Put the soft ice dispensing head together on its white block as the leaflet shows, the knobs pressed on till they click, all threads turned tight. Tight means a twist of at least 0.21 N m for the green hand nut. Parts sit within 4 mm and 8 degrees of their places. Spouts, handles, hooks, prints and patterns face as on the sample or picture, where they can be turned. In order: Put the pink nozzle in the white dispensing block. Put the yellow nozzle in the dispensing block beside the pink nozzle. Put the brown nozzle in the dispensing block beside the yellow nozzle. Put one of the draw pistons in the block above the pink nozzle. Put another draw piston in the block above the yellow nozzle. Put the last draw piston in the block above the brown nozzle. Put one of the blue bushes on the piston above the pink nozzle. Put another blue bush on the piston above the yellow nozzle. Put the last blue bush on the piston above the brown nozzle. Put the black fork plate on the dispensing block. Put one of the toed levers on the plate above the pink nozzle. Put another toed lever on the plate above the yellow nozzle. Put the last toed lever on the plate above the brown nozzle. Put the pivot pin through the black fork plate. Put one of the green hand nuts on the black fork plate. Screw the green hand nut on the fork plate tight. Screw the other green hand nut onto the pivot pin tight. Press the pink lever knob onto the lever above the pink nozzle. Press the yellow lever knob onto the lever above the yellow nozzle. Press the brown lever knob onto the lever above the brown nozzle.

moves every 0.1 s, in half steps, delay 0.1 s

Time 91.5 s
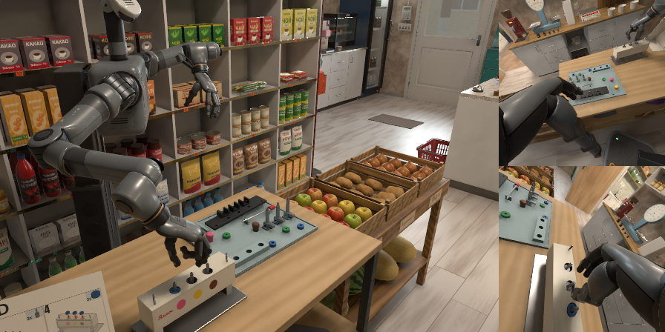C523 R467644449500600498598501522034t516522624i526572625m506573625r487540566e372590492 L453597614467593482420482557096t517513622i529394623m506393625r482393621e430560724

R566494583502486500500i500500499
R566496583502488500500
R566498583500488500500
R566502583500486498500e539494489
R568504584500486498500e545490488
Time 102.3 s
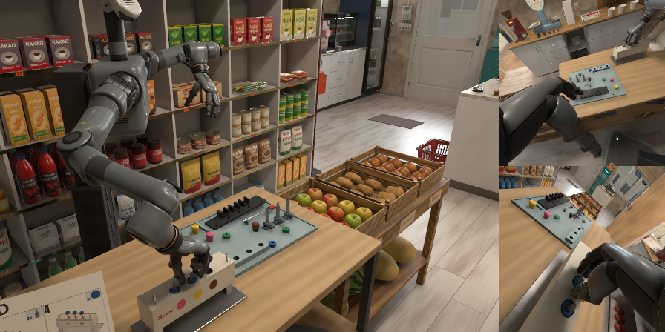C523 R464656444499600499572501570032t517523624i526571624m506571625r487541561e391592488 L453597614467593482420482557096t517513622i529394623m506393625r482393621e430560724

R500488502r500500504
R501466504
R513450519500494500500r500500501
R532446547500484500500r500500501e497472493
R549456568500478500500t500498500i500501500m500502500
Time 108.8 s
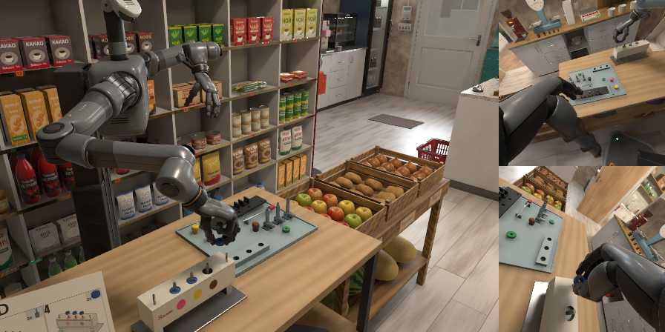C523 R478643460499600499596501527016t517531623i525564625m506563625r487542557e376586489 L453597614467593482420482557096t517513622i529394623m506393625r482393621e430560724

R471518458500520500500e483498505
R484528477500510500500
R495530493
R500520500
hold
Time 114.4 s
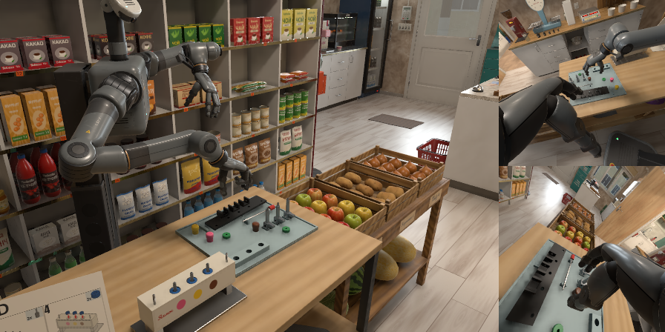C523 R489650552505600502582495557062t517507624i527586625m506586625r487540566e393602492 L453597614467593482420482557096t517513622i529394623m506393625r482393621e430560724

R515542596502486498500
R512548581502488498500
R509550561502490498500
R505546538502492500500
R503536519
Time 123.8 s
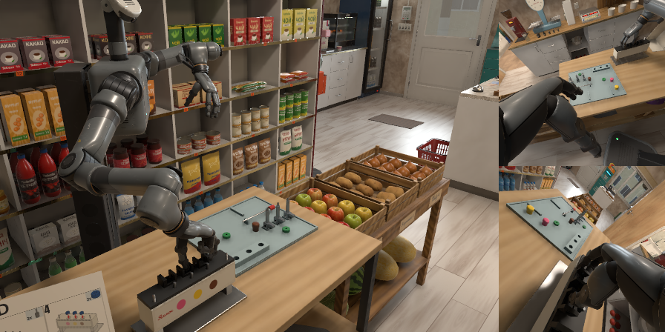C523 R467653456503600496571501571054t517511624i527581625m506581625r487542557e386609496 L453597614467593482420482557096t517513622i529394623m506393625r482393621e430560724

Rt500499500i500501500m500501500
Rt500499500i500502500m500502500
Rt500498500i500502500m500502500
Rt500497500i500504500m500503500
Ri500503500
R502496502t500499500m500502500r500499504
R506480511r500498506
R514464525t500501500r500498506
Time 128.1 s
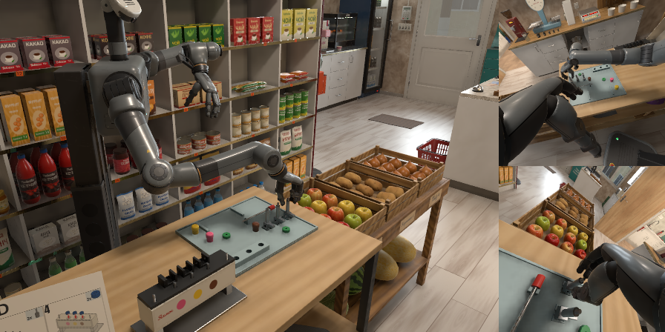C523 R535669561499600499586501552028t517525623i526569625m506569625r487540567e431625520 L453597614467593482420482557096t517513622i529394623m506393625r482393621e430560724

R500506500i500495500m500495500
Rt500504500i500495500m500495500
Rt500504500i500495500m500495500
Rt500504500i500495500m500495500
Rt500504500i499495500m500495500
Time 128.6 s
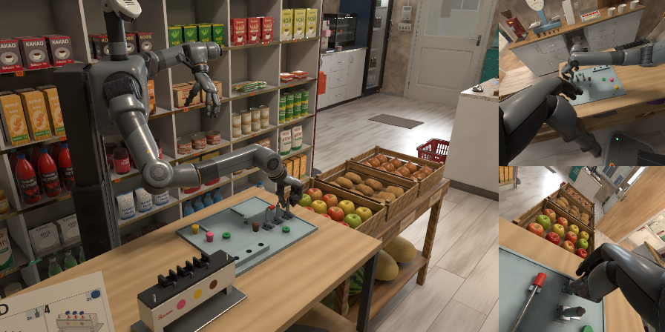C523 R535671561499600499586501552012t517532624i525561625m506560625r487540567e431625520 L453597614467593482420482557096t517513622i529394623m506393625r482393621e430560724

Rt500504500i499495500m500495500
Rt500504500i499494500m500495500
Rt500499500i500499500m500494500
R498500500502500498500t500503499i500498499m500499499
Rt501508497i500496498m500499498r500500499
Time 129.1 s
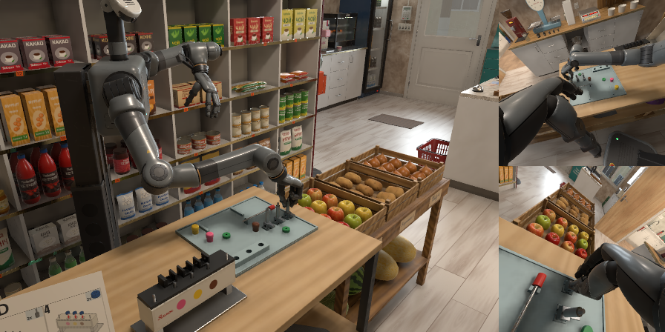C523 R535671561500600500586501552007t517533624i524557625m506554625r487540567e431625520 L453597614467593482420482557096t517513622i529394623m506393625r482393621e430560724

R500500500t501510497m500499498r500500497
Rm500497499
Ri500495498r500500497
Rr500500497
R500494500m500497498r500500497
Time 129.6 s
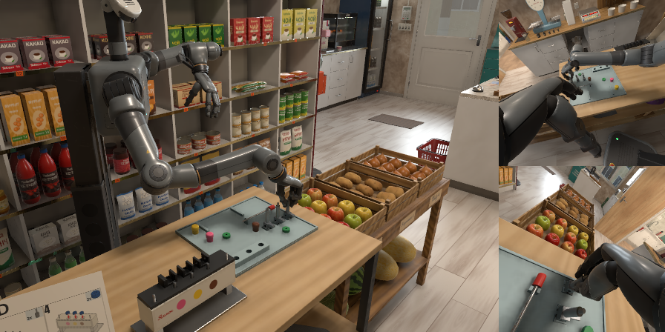C523 R535671561500600500586500552005t517535623i524557625m506555625r487540563e431625520 L453597614467593482420482557096t517513622i529394623m506393625r482393621e430560724

R498474500r500500497
R498450500t501508498r500500497
R495424495
R490408486t501509498r500501498
R476408467i500494498m500496498
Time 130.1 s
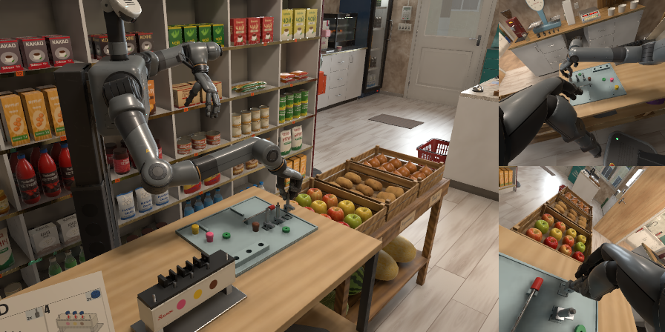C523 R534656560500600501586499552005t517535623i524557625m506555624r487541558e432622516 L453597614467593482420482557096t517513622i529394623m506393625r482393621e430560724

R463418446500498502500t501510497r500501499
R452432430r500501499e461480456
R445444421r500501499
R442454416r500501499
R442462414
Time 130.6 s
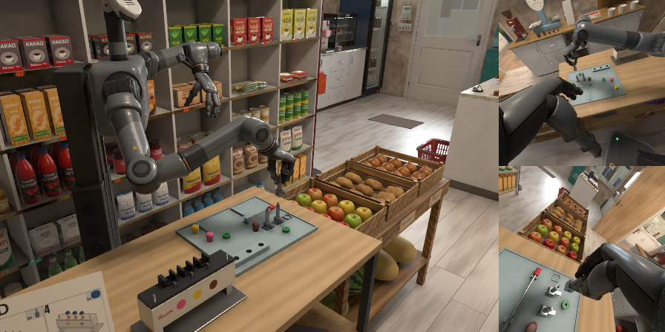C523 R523639544500600501585500552004t516536623i524557625m506555624r487542557e420616504 L453597614467593482420482557096t517513622i529394623m506393625r482393621e430560724

R441468412
R439474412
R439478410
R440480408
R438484407
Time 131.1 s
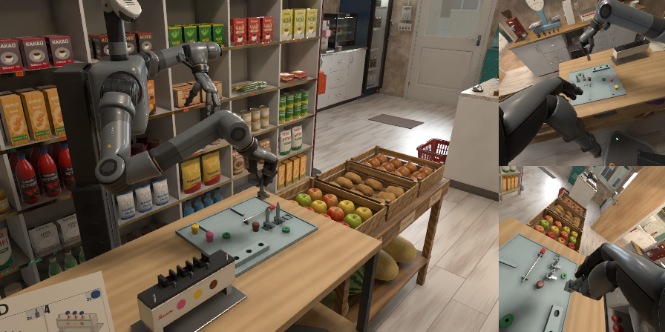C523 R507631521500600501585500552004t516536623i524557625m506555624r486543556e403613498 L453597614467593482420482557096t517513622i529394623m506393625r482393621e430560724

R438488407
R438490407
R438492407
R438494407
R438494407
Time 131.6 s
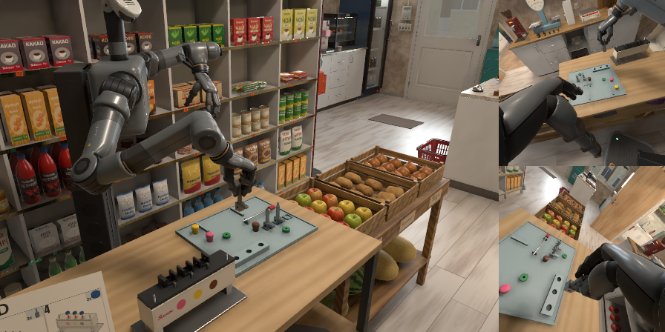C523 R490627496500600501585500552004t516536623i524557625m506555624r486543556e390612498 L453597614467593482420482557096t517513622i529394623m506393625r482393621e430560724

R438496407
R439500410
R439502410
R439502410
R437506409
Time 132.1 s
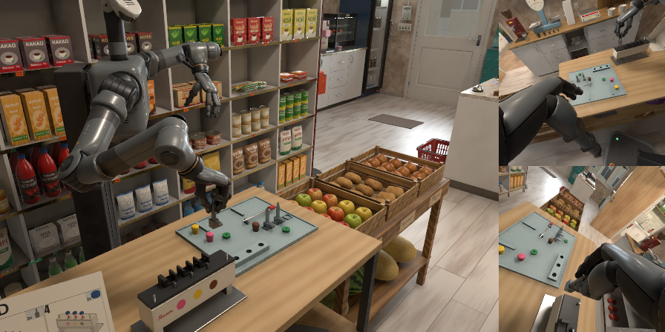C523 R473627472500600501585500552004t516536623i524557625m506555624r486543556e383610498 L453597614467593482420482557096t517513622i529394623m506393625r482393621e430560724

R439508410
R439512410
R442516414
R451520426
R458522439
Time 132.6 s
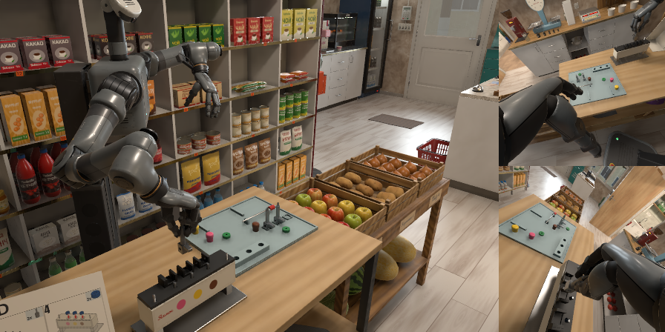C523 R456630448499600501585500552004t516536623i524557625m506555624r486543556e382605495 L453597614467593482420482557096t517513622i529394623m506393625r482393621e430560724

R473524460
R484524477
R494514491
R498504498500498500500
hold
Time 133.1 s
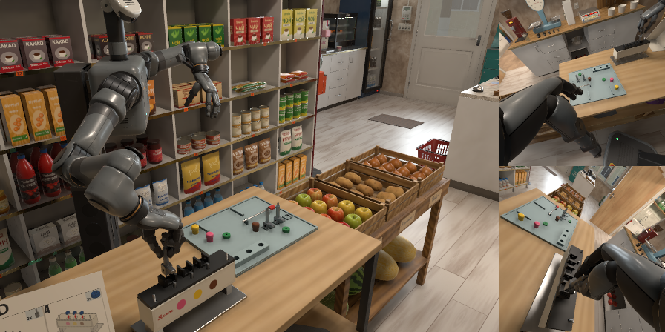C523 R451635440499600501585500552004t516536623i524557625m506555624r486543556e383604494 L453597614467593482420482557096t517513622i529394623m506393625r482393621e430560724

hold
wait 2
R500498502500498500500
R502498502502494500500
R502502502502494500500
R500506500
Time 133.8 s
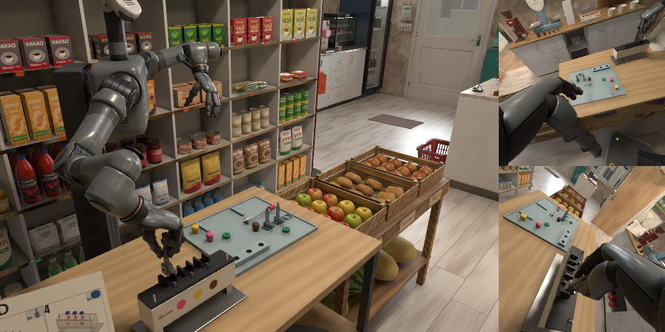C523 R451635440499600502583500555004t516536623i524557625m506555624r486543556e384603493 L453597614467593482420482557096t517513622i529394623m506393625r482393621e430560724

R498510500
R500510500
R500510500
R500510500
R500512500
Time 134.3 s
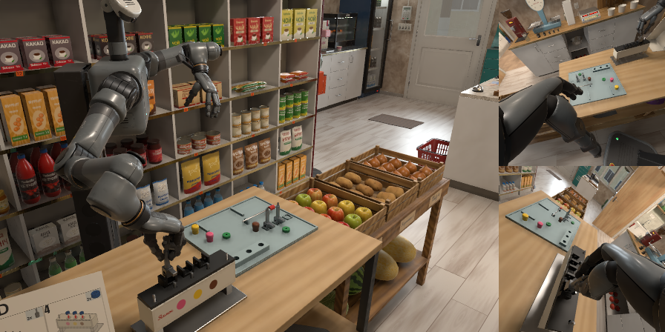C523 R451638440499600502583500556004t516536623i524557625m506555624r486543556e384604494 L453597614467593482420482557096t517513622i529394623m506393625r482393621e430560724

R500512500
R500510502
R500510502
R500510500
R500510500
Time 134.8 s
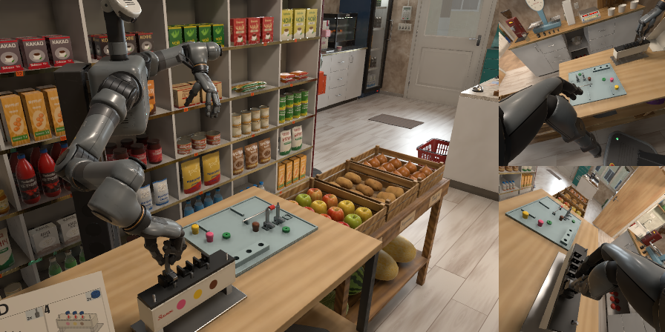C523 R451641440499600502583500556004t516536623i524557625m506555624r486543556e385605494 L453597614467593482420482557096t517513622i529394623m506393625r482393621e430560724

R500508500
hold
hold
R500500502t502509497m500497499
Rt501504499i500497499m500499499
Rt500499500i500501500m500501500
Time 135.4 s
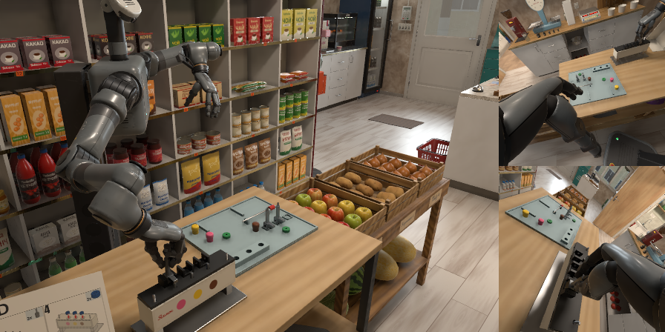C523 R451643440499600502583500556005t517535623i524557625m506556624r486543556e385606495 L453597614467593482420482557096t517513622i529394623m506393625r482393621e430560724

hold
Rt500498500i500502500m500502500
Rt500498500i500502500m500502500
Rt500496500i500504500m500504500
R500500500t500492500i501508500m500510500r500498504
Rt500494500r500499505
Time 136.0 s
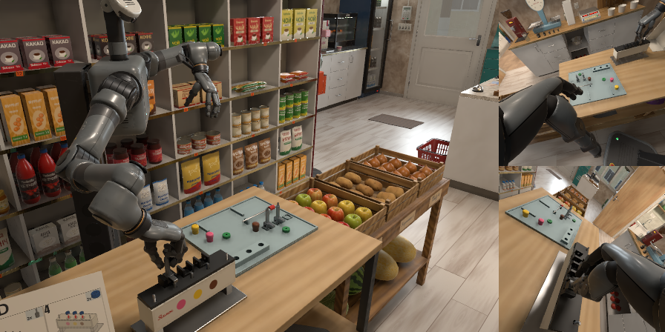C523 R451643440499600502583500556013t516531624i525561625m506560624r486542556e385606495 L453597614467593482420482557096t517513622i529394623m506393625r482393621e430560724

Rr500499505
Rr500499506
Rr500499505
R500498500
R500482500r500500502
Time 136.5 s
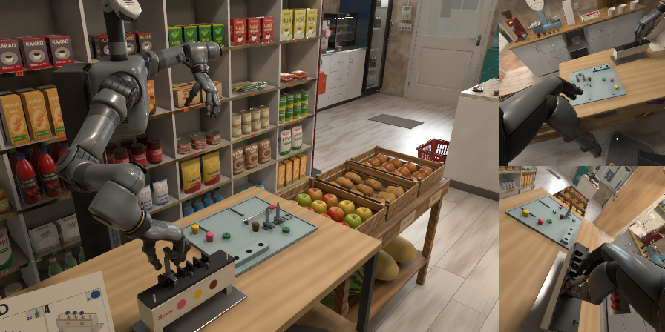C523 R451643440499600502583500556025t516526623i525567625m506568624r487540566e385605495 L453597614467593482420482557096t517513622i529394623m506393625r482393621e430560724

R500460502
R509442516
R522434537t500499500i500501500m500501500
R536444559i500502500
R549462578500500500500m500501500
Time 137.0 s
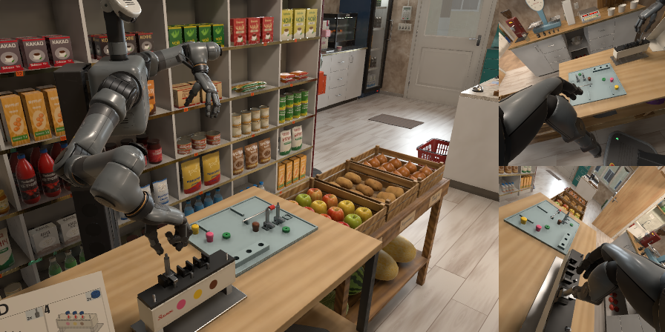C523 R454630445499600502583500556026t516525623i525568625m506568624r487540567e383604494 L453597614467593482420482557096t517513622i529394623m506393625r482393621e430560724

R557480588
R558490592500502500500
R558496592
R559498590
R559502590500500498500e509512506
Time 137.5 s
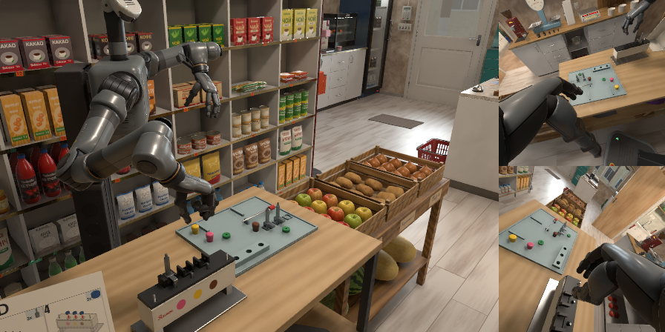C523 R470626469499600501584501555028t516525623i526569625m506569624r487540567e384610498 L453597614467593482420482557096t517513622i529394623m506393625r482393621e430560724

R559506590500502498500
R559508590
R557510590
R557512590
R557514590500502498500
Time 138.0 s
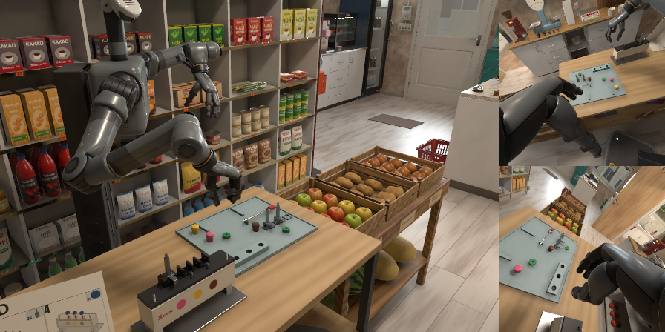C523 R486628493499600501584500554028t516525623i526569625m506569624r487540567e389613498 L453597614467593482420482557096t517513622i529394623m506393625r482393621e430560724

R559518590
R557520590
R557522588500502500500
R557524588
R556528585498502498500
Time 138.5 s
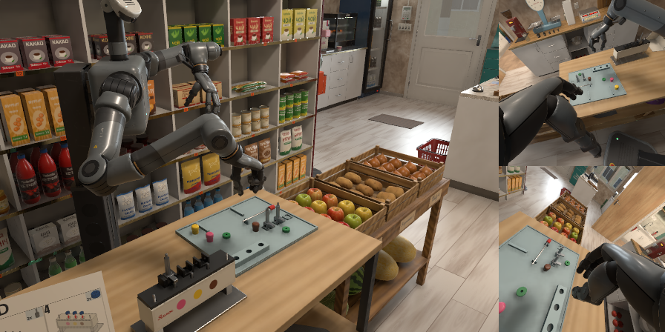C523 R504634520499600501585501553028t516525623i526569625m506569624r487540567e401615499 L453597614467593482420482557096t517513622i529394623m506393625r482393621e430560724

R556532585
R556538585
R554542581500502498500
R551550576
R548558572
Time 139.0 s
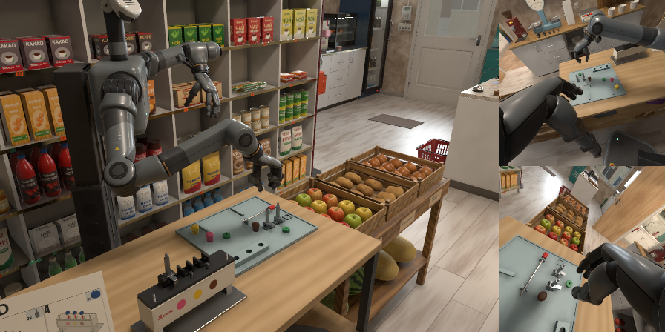C523 R519645542500600500586500552028t516525623i526569625m506569624r487540567e416619505 L453597614467593482420482557096t517513622i529394623m506393625r482393621e430560724

R540560560
R529560544500502498500
R516554525
R506544511
R502526502
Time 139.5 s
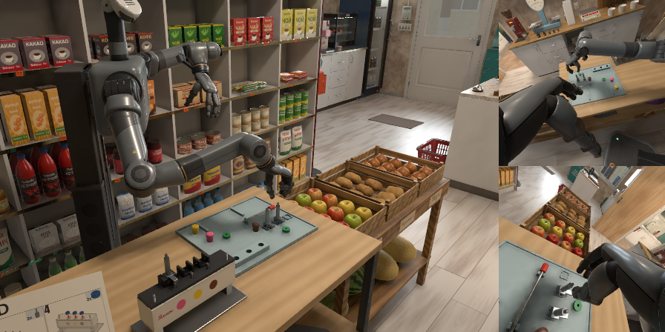C523 R525659553500600500586500551028t516525623i526569625m506569624r487540567e422623512 L453597614467593482420482557096t517513622i529394623m506393625r482393621e430560724

R500510498
hold
hold
R500512500
R500524500
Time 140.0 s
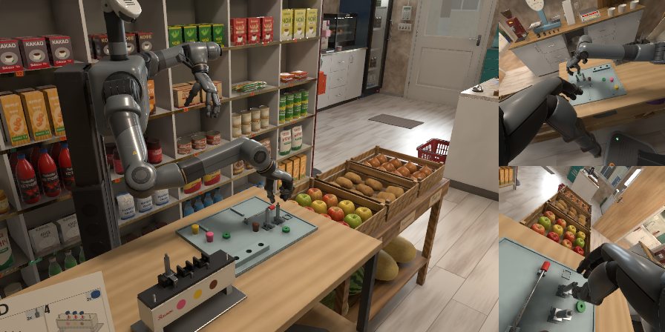C523 R526661553501600500586499551028t516525623i526569625m506569624r487540567e421624512 L453597614467593482420482557096t517513622i529394623m506393625r482393621e430560724

R498532500500500502500
R498534500
R500530498
R502522500t501503500i500496500m500498500
R500512500t501505500i499494500m500496500
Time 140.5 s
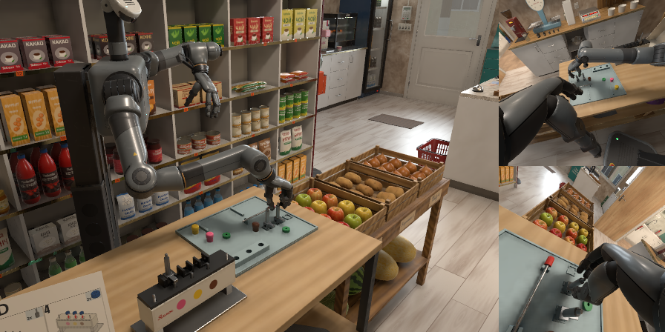C523 R525669552500600500586500551027t516525623i526569625m506569624r487540567e421626514 L453597614467593482420482557096t517513622i529394623m506393625r482393621e430560724

Rt500505500m500496500
Rt500504500i499494500m500496500
R500500500t500504500i499494500m500496500
Rt500504500i499494500m500496500
Rt500504500i499494499m500495500
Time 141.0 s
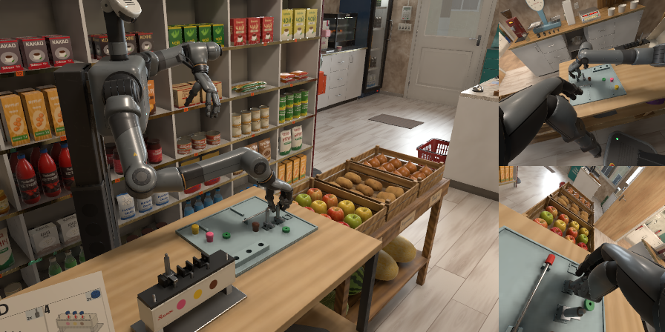C523 R525671552500600499586500551011t517533624i525559625m506562624r487540567e420626514 L453597614467593482420482557096t517513622i529394623m506393625r482393621e430560724

Rt500504500i499493499m500495500
Rt500499500i500499500m500495500
Rm500495500
Rm500495500
Rt500504499i500497499m500500499
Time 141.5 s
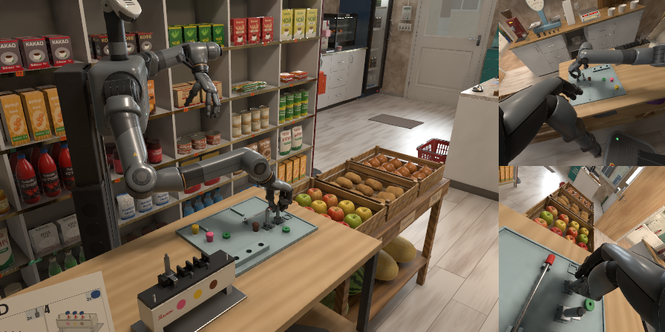C523 R525671552500600499586500551008t517532624i524557625m506555625r487540567e420626514 L453597614467593482420482557096t517513622i529394623m506393625r482393621e430560724

Rt501508498i500495499m500500499r500500499
Rt501512497i500494498m500498498r500500497
Rt501509498i500496499
Rt501507498i500495498r500500497
R500496500r500500497
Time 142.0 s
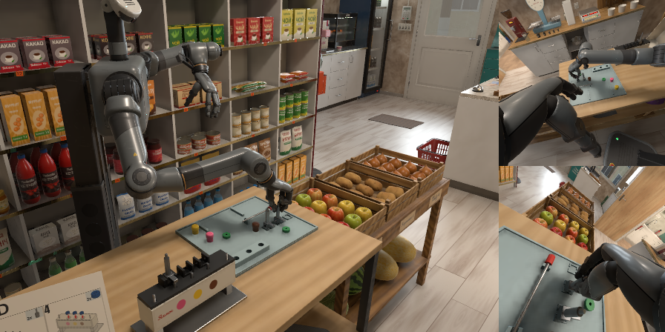C523 R525671552500600499586500551005t517534623i524556625m506556624r487540564e420626514 L453597614467593482420482557096t517513622i529394623m506393625r482393621e430560724

R500474500r500500497
R500448500
R497424495r500500497
R490408488e504482480
R479406470500498500500e493478474
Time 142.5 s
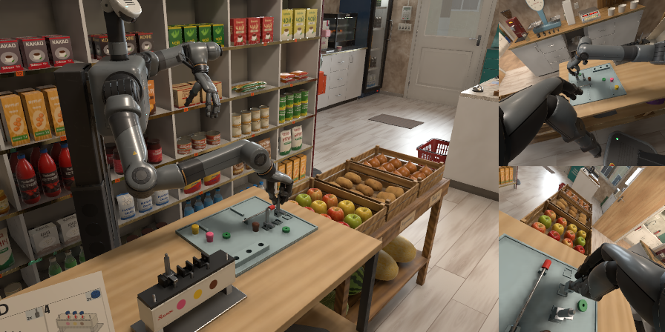C523 R525655551500600499586500551005t516534623i524555625m506556624r487540559e421623511 L453597614467593482420482557096t517513622i529394623m506393625r482393621e430560724

R467412449t501508498r500501498
R458426431t501509497
R451440422t501510497i500494498m500496498r500501499
R448452417r500501499
R445460411r500501499
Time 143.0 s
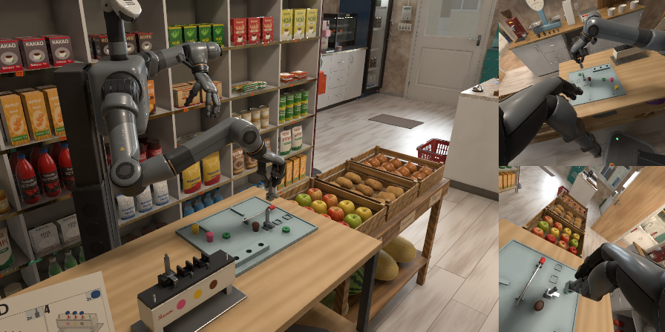C523 R515638536501600500586500551004t516535623i524555625m506556624r487541557e411616501 L453597614467593482420482557096t517513622i529394623m506393625r482393621e430560724

R443468410r500501499
R444472408
R442476406
R442482404499498504500
R442486404
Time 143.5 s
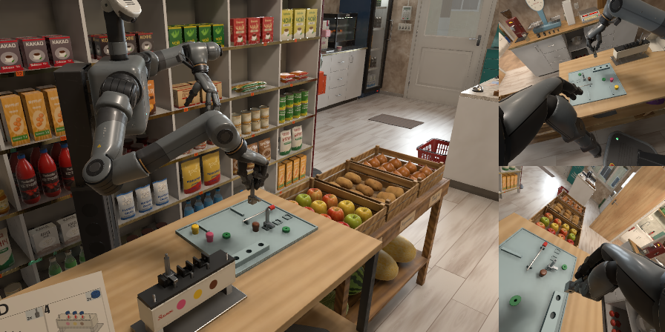C523 R498629509500600500585500552004t516535623i524555625m506556624r486543556e396613498 L453597614467593482420482557096t517513622i529394623m506393625r482393621e430560724

R444490406
R442492406
R440494406
R442498406
R442502404
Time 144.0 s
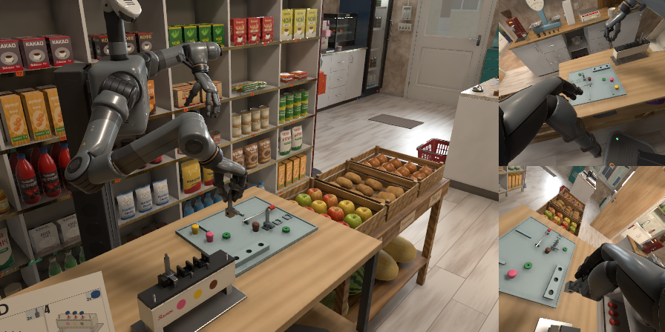C523 R484627486499600500585501552004t516535623i524555625m506556624r486543556e387611498 L453597614467593482420482557096t517513622i529394623m506393625r482393621e430560724

R444504406t502509498
R444506408t502506498i500495498m500497499
R444512408t502508498
R445516413t501507498
R453520424
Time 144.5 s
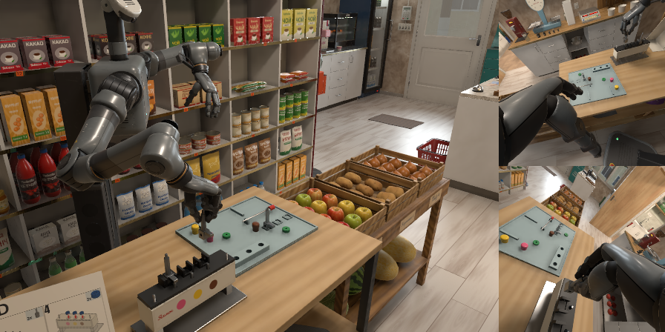C523 R468629461499600500585501552005t517534623i524555625m506555624r486543556e383608496 L453597614467593482420482557096t517513622i529394623m506393625r482393621e430560724

R462524438
R475526459
R486526477t501509497i500494498
R494516491t501507499i500495499
hold
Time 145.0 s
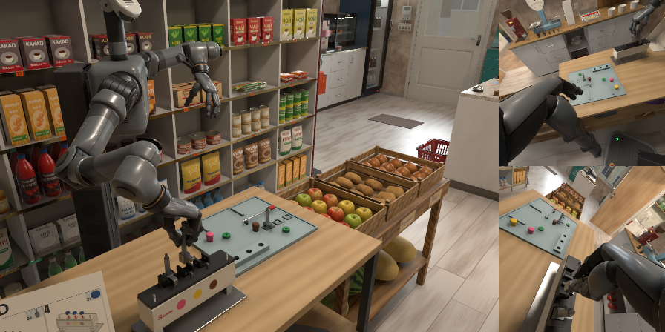C523 R460636449499600500585501552005t516534623i524555625m506555624r486543556e383607496 L453597614467593482420482557096t517513622i529394623m506393625r482393621e430560724

Rt501507498r500500501
hold
hold
R502500502502506502500
R504500503504512503500
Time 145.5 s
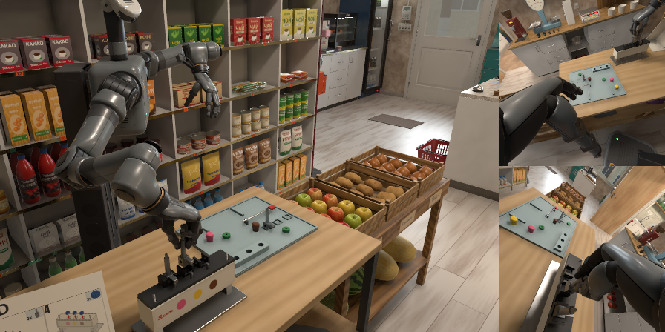C523 R460636449499600500585501552005t516534623i524555625m506555624r486543557e383607496 L453597614467593482420482557096t517513622i529394623m506393625r482393621e430560724

R502498502504510503500
R500498502
R500504500
R500510500
R500510500
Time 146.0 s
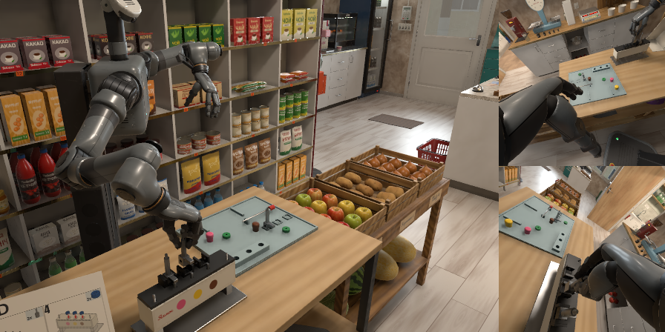C523 R460637449497600502588502547005t516534623i524555625m506555624r486543557e383608496 L453597614467593482420482557096t517513622i529394623m506393625r482393621e430560724

R500510500
R500510500
R500510502
R500510502
R500510500
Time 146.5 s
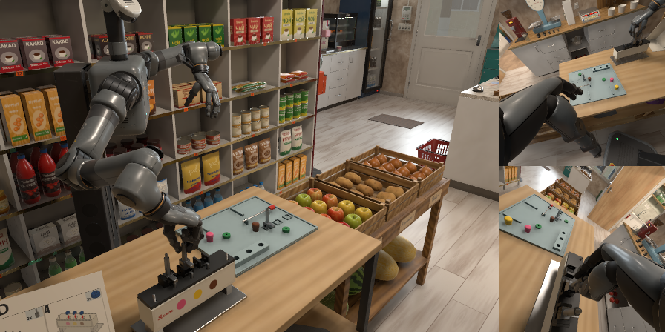C523 R460639449497600502588502547005t516534623i524555625m506555624r486543557e383609497 L453597614467593482420482557096t517513622i529394623m506393625r482393621e430560724

R500510500
R500510500
R500510500
R500510500
hold
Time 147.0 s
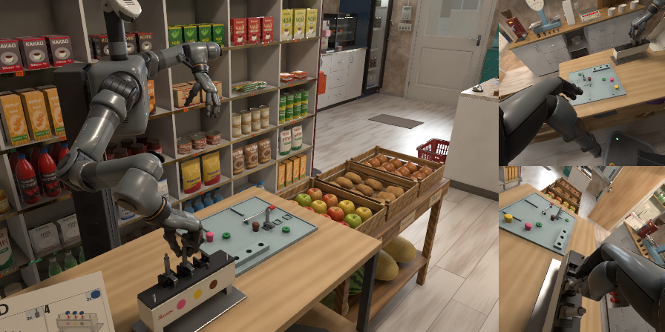C523 R460642449497600502588502547005t516534623i524555625m506555624r486543557e383609497 L453597614467593482420482557096t517513622i529394623m506393625r482393621e430560724

hold
hold
Rt501505499i500496498m500498499
Rt500502500i500499500m500499500
Rt500499500i500501500m500501500
Rt500499500i500501500m500502500
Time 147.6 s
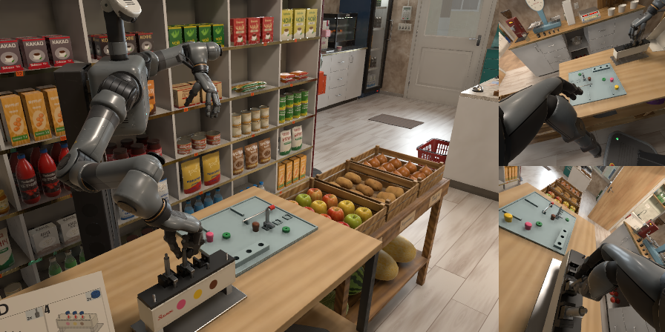C523 R460643449497600502588502547007t516533624i524556625m506556625r486543557e383609497 L453597614467593482420482557096t517513622i529394623m506393625r482393621e430560724

R500502500t500498500i500502500m500502500
Rt500498500i500503500m500503500
Rt500495500i501507500m500506500r500499501
Rt501492500i501511500m500509500r500499505
Rt501495500r500498506
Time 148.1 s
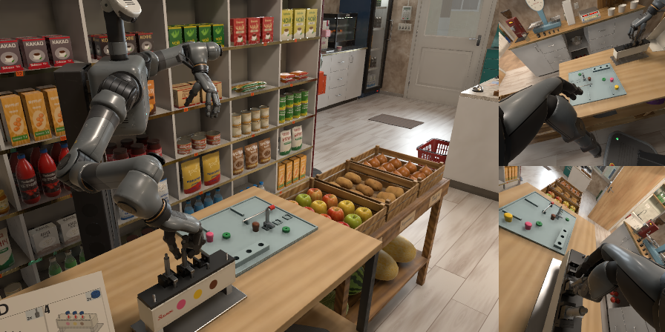C523 R460643449497600502588502547016t516529624i525561625m506561624r487542558e383609497 L453597614467593482420482557096t517513622i529394623m506393625r482393621e430560724

Rt500499500i500505500r500499506
Rt500501500m500502500r500499505
hold
R500496502
R500476502
